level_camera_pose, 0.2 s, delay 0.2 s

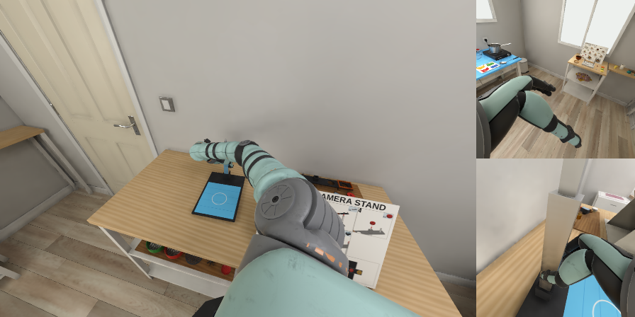R -53 558 673, 9 83 54, 97 4 -23, 19, tips 15 22 105, 13 53 105, 2 54 105. L -525 123 -134, -36 65 67, 82 -13 56, 81, tips 13 10 103, 18 -89 104, 3 -89 105. Base. Head -60 37. Camera 675, 1 61 79, 100 -2 0
R487639418509583554597504477019t500500500i500500500m500500500 L369531217464565567582487556081t500500500i500500500m500500500 B500500500 E500500

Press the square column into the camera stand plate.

R487643418509584554597504477004t503534484i504477490m501488495 L369531216
